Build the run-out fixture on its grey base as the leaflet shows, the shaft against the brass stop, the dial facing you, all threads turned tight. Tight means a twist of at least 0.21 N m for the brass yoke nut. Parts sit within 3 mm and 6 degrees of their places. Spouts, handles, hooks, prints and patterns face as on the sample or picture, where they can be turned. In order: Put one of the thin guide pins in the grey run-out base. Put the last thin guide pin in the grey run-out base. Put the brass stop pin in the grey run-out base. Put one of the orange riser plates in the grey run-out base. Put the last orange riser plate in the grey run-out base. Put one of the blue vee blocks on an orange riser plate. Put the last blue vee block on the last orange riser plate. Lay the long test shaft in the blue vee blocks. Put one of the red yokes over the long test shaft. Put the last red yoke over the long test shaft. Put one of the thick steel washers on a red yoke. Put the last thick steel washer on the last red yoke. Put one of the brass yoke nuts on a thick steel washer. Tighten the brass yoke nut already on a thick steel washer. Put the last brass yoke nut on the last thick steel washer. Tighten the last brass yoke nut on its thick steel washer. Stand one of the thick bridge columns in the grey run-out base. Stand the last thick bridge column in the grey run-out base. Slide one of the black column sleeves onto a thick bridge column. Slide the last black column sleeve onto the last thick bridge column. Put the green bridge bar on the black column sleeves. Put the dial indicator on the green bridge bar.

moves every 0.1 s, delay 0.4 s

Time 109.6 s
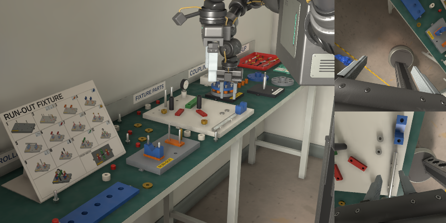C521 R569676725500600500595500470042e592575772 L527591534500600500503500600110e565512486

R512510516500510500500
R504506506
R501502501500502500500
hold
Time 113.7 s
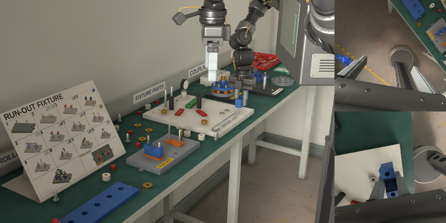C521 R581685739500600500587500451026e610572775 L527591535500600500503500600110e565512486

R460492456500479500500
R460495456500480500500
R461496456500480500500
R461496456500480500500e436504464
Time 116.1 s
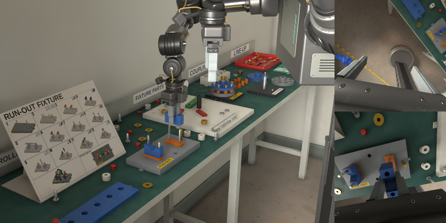C521 R506675657500600500556500583026e523577708 L527591535500600500503500600110e565512486

R501502501
R501504501
R500504500
R500504500
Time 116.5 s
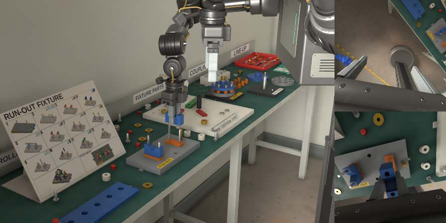C521 R506676657500600500557500582026e523577708 L527591534500600500503500600110e565512486

R500504500
R501505500
R501505500
R500504500
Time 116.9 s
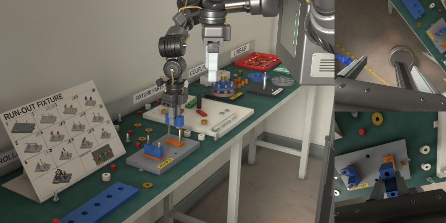C521 R506678657500600500557500582026e523579708 L527591534500600500503500600110e565512486

R500504500
R500505499
R501505499
R501504500
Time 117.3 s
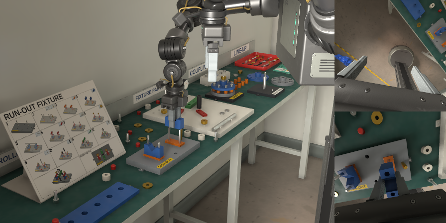C521 R506680658500600500557500582026e523581707 L527591534500600500503500600110e565512486

hold
hold
hold
R500506500
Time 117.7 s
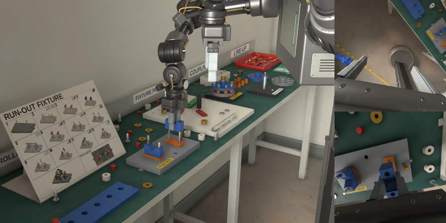C521 R506683657500600500557500582026e523583707 L527591534500600500503500600110e565512486

R500514500
R501519500
R500519500
R500517500
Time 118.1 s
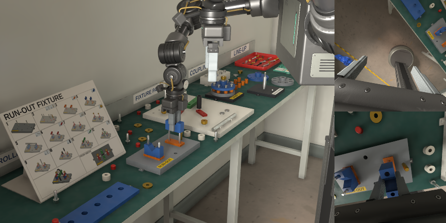C521 R506683657500600500557500582026e523583706 L527591534500600500503500600110e565512486

R500513500
R501508500
R501505500500500500512
R500502500
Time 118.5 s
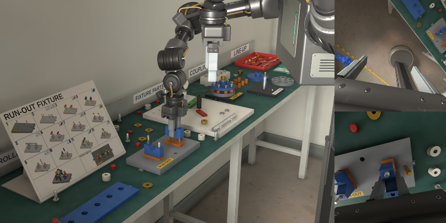C521 R506691658500600500557500582026e524589705 L527591534500600500503500600110e565512486

hold
R500500500
R500499500
R500494500
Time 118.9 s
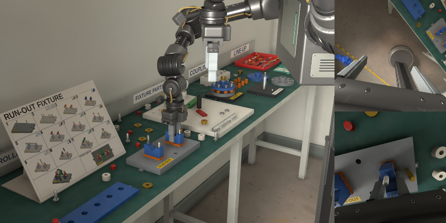C521 R506695657500600500557500582027e525591704 L527591534500600500503500600110e565512486

R500487500
R501474500
R501461500500499500500
R504453504500494500500e497464513
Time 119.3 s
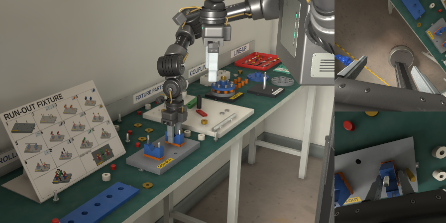C521 R506695657500600500557500582038e525591704 L527591534500600500503500600110e565512486

R510451509500487499500
R521458518500478499500
R531471527500472499500
R538488534500469500500
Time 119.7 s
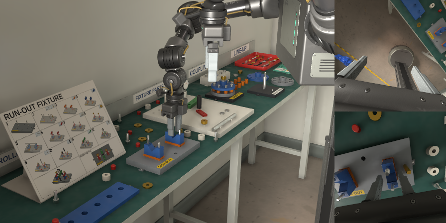C521 R507683657499600500555500583038e523581708 L527591534500600500503500600110e565512486

R540500537500468500500
R542508538500468499500
R541512536500469499500
R541514536500469500500
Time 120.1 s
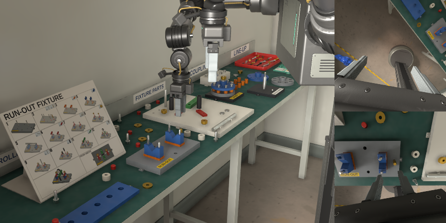C521 R516668665500600500527500596038e527570720 L527591534500600500503500600110e565512486

R541515536500468500500e527509535
R540515536500468500500
R539516535500469500500
R537517533500469500500
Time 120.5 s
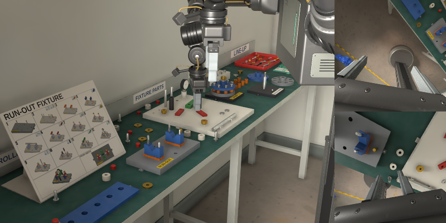C521 R533671680500600500482500598038e537573736 L527591534500600500503500600110e565512486

R532517528501469500500
R521515519501474500500
R512511511500481500500
R504506504500490500500
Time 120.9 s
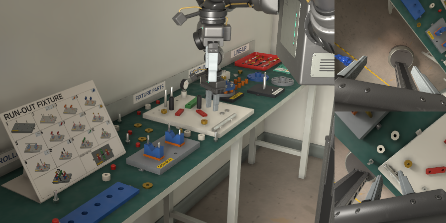C521 R549678695500600500441500581038e550578750 L527591534500600500503500600110e564512486

R501502501500496499500
hold
R500500500500500500500
hold
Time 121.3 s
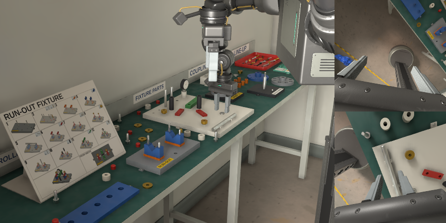C521 R557683702500600500418500558038e558582755 L527591535500600500503500600110e564512486

hold
R501502501500500500494
R502504504
R505507508e515508509
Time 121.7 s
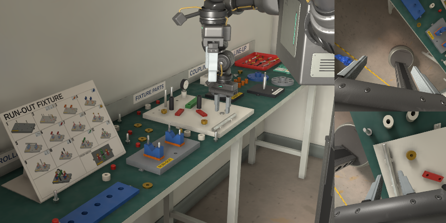C521 R557683702500600500417500556038e557582755 L527591534500600500503500600110e564512486

R508510511e519510511
R508515512
R506519510
R503522505
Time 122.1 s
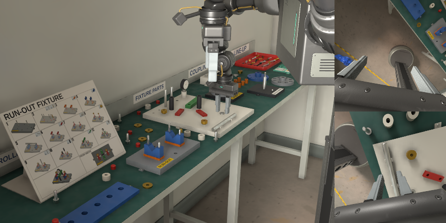C521 R557684703500600500417500556032e560583757 L527591534500600500503500600110e564512486

R501522501
R500517499
R500511500
R500506500
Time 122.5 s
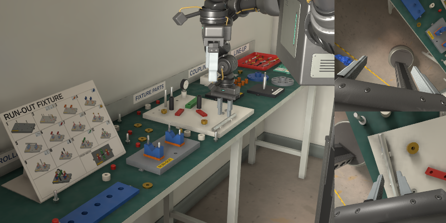C521 R560691707500600500417500556032e565588759 L527591535500600500503500600110e565512486

R500503500
hold
hold
hold
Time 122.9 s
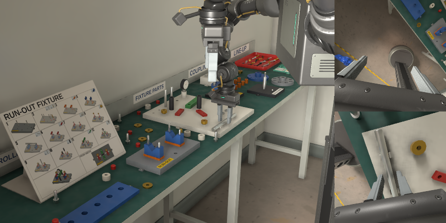C521 R560698707500600500417500556032e566591758 L527591534500600500503500600110e565512486

R500500500500500500468
hold
hold
hold
hold
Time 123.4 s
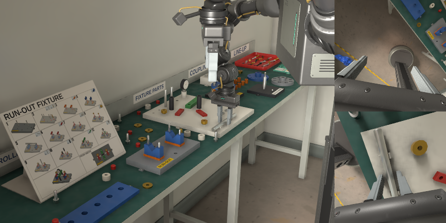C521 R560698707500600500417500556032e566591758 L527591534500600500503500600110e565512486

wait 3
R500494500
R500486500
R496473496
R491462490
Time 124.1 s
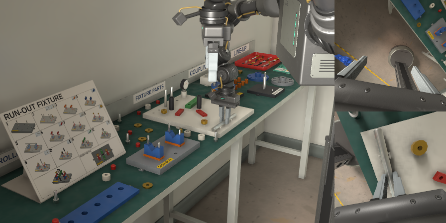C521 R560698707500600500417500556015e566591758 L527591534500600500503500600110e565512486

R481460480
R473465471e460480476
R465474465e453483466
R462482462e455488462
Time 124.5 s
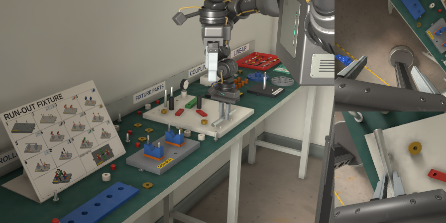C521 R559689706500600500417500556015e564586759 L527591535500600500503500600110e565512486

R461490460e459493460
R461493459e463495459
R461495460e467495458
R461495460
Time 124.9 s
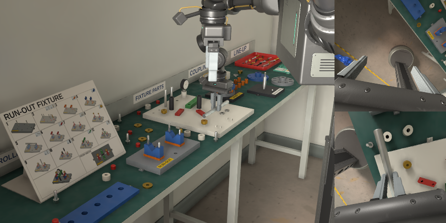C521 R546678693500600500417500556015e547580747 L527591534500600500503500600110e565512486

R460494459
R460495460
R460495460
R461497460
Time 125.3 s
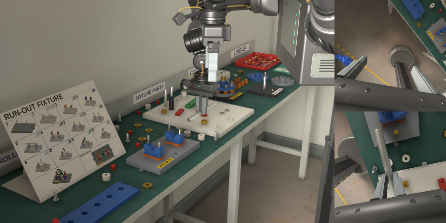C521 R530676677500600500417500556015e533578730 L527591535500600500503500600110e565512486

R461499460
R462503461
R466510466
R472517472
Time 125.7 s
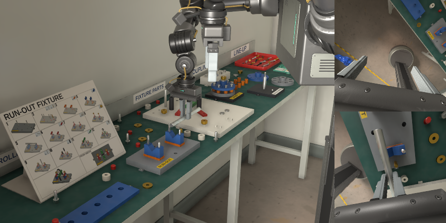C521 R513675660501600500417500556015e525577713 L527591534500600500503500600110e565512486

R484518484
R494515494
R500509501
hold
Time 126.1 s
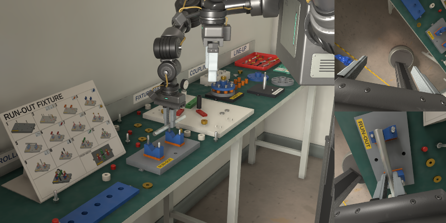C521 R499679646501600500417500556015e520581695 L527591534500600500503500600110e565512486

hold
hold
hold
R500500499
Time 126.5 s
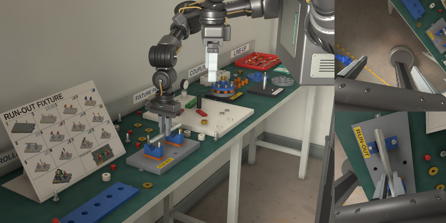C521 R498683645500600500417500556015e520584692 L527591535500600500503500600110e565512486

R499502499
R499504498
R499504499
R500504499
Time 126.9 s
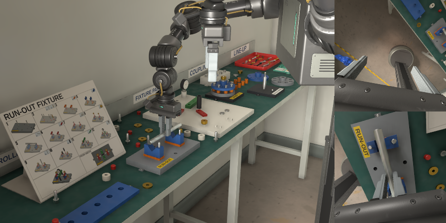C521 R497683645500600500417500556015e520584692 L527591534500600500503500600110e565512486

R500504500
R500505500
R500505501
R501505500
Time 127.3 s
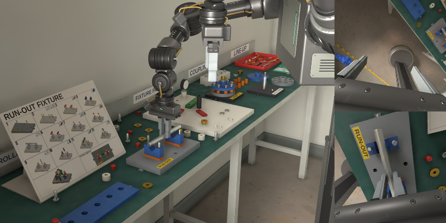C521 R497685644500600500417500556015e521585691 L527591534500600500503500600110e565512486

R501505500
R501505500
R501504501
R501502501
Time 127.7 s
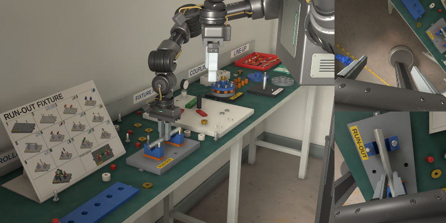C521 R497688644500600500417500556015e521587690 L527591534500600500503500600110e565512486

hold
R501500501
hold
R501499501
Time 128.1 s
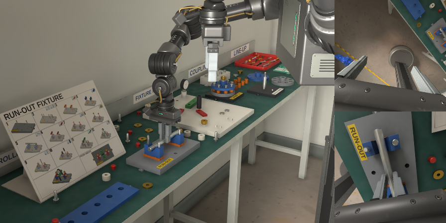C521 R497690644500600500417500556015e521588690 L527591534500600500503500600110e565512486

hold
hold
hold
R500500500500500500513
hold
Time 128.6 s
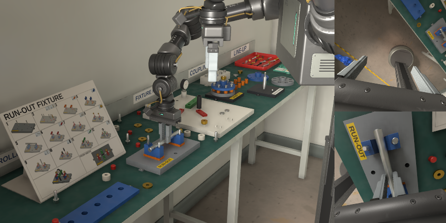C521 R498690645500600500417500556015e521589691 L527591534500600500503500600110e565512486

hold
hold
R500497500
R501491500
R501480502
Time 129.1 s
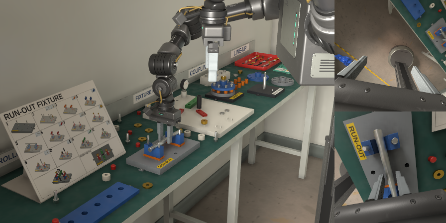C521 R497690645500600500417500556028e521589691 L527591534500600500503500600110e565512486

R501468506
R503462516500508500510e499471524
R505465531500525500500
R507475546500539500500
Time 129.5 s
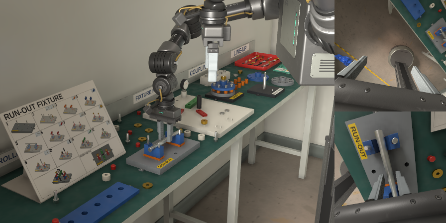C521 R498686645500600500417500556028e521586692 L527591534500600500503500600110e565512486

R509487554500545500500
R510497557500546499500
R510504557500546499500
R509506556500546500500
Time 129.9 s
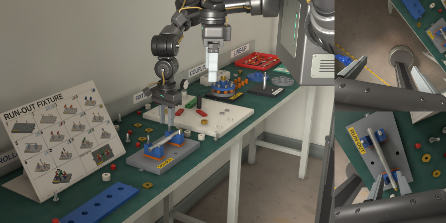C521 R499673656499600500438499578038e522577706 L527591534500600500503500600110e565512486

R510508557500546500500
R510508556500545500500
R510508557500545500500
R509507556500545500500e530502535
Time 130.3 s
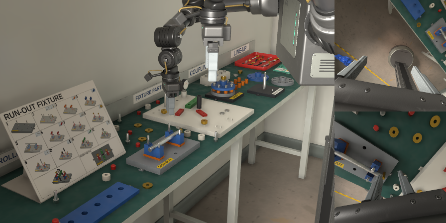C521 R503673679500600500498500600038e531580727 L527591535500600500503500600110e565512486

R510508557500545500500e531501533
R509508556500545500500e531501530
R510509556500545500500
R509509553500545500500
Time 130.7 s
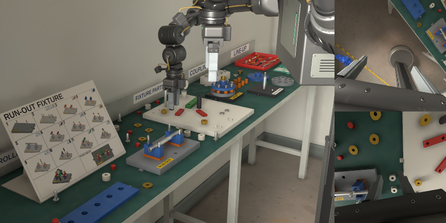C521 R508676702500600500558500581038e544582743 L527591535500600500503500600110e565512486

R509511550500546500500
R507512540500546500500
R504512526500545500500
R501509513500537500500
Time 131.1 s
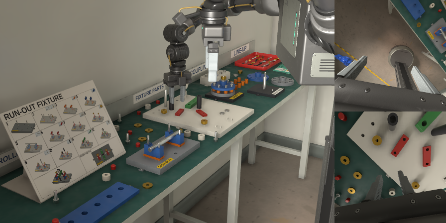C521 R511680725500600500595500530038e557583754 L527591534500600500503500600110e565512486

R500504504501520500500
hold
R500499499500500500500
hold
